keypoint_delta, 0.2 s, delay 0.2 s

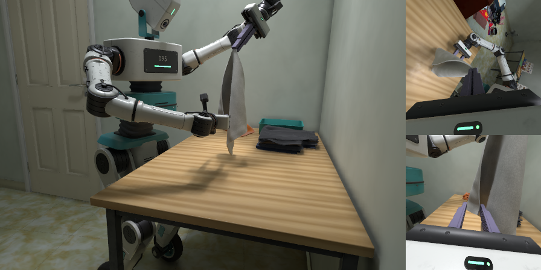R 71 167 1068, 29 5 96, 96 0 -29, 40. L 126 -101 1070, -56 73 -40, -59 -68 -43, 3. Base. Camera 1120, 0 22 98, 100 -2 0

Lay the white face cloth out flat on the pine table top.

R500500500514500496487500504 L500500500497497498503503502 B500500500
